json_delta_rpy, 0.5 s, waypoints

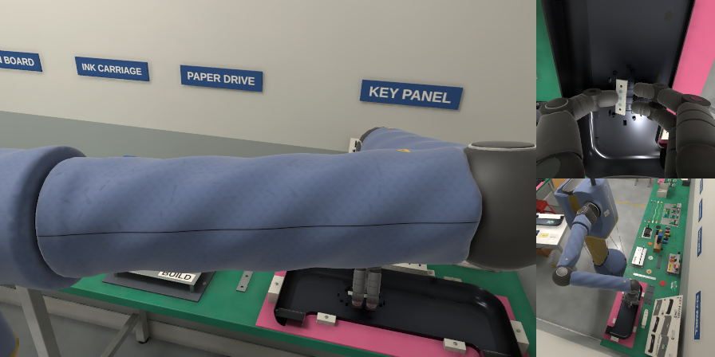R 611 -665 17, -5 -5 -100, -99 -9 5, 19, tips 0 -22 158, 15 20 160, -15 19 160. Base. Camera -143 -681 680, 84 29 -45, 33 -94 2

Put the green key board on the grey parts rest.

{"arm": {"position": {"x": 0.0, "y": 0.0, "z": 9.1}, "thumb": {"thumb_x": 0.0, "thumb_y": 0.0, "thumb_z": 1.0}, "index": {"index_x": 0.0, "index_y": 0.4, "index_z": -0.6}, "middle": {"middle_x": 0.0, "middle_y": 0.2, "middle_z": 0.0}}}
